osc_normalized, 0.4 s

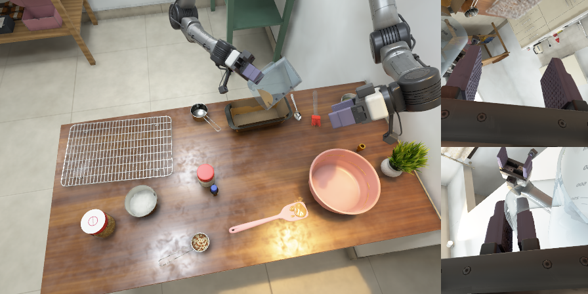R 454 -15 269, 69 70 19, -29 50 -82, 10. L 623 193 346, 10 -80 -59, 76 -33 57, 70. Base. Camera 1028 -41 896, -45 -7 -89, -14 99 -1

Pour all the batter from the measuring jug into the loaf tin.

[0.000, 0.000, 0.000, 0.000, 0.000, 0.000, 1.00, 0.000, 0.000, 0.000, 0.000, 0.000, 0.000, -0.49, 0.000, 0.000, 0.000]
